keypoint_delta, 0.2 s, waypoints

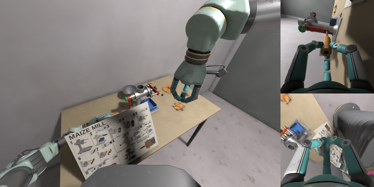R 157 271 289, 0 100 0, -57 0 -82, 0, tips 0 -8 144, 6 1 143, -5 1 143. L -212 623 465, 87 -1 50, 32 77 -55, 21, tips 0 17 146, 17 -10 146, -16 -10 146. Base. Camera 1470, 0 65 76, 100 0 0

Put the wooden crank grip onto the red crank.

R500500500502500504497500496t500498501i502501501m498501501 L506500503496489509506511492t501489495i481509489m517506492 B500500500
